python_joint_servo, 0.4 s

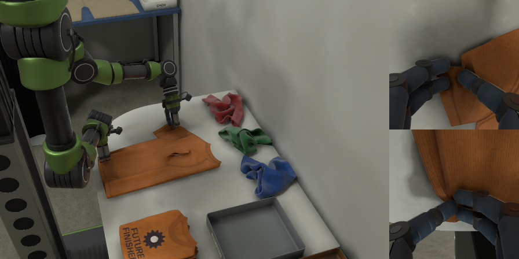R joints -71 -11 88 22 -42 144, 172 123 16, 0 0 -100, 8 -100 0, 0, tips 0 -5 141, 12 8 144, -12 9 144. L joints 11 6 71 40 -84 76, 478 229 18, 1 0 -100, 8 -100 0, 9, tips 0 13 145, 12 -13 146, -12 -12 146. Torso joints 765. Base. Camera 147 -1087 1152, 23 72 -65, 95 -30 0
right.servo_j([-1.235, -0.194, 1.543, 0.392, -0.736, 2.516])
right.gripper.move(0.000)
right.move_thumb(0.000, -0.005, 0.141)
right.move_index(0.012, 0.008, 0.144)
right.move_middle(-0.012, 0.009, 0.144)
left.servo_j([0.198, 0.096, 1.240, 0.699, -1.459, 1.328])
left.gripper.move(0.009)
left.move_thumb(0.000, 0.013, 0.145)
left.move_index(0.012, -0.013, 0.146)
left.move_middle(-0.012, -0.012, 0.146)
torso.move(0.765)
base.move(0.000, 0.000, 0.000)

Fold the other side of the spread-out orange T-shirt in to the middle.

right.servo_j([-1.229, -0.196, 1.543, 0.397, -0.737, 2.508])
right.gripper.move(0.004)
right.move_thumb(0.000, -0.011, 0.145)
right.move_index(0.012, 0.011, 0.146)
right.move_middle(-0.012, 0.011, 0.146)
left.servo_j([0.194, 0.098, 1.232, 0.700, -1.454, 1.327])
left.gripper.move(0.013)
left.move_thumb(0.000, 0.015, 0.145)
left.move_middle(-0.012, -0.014, 0.146)
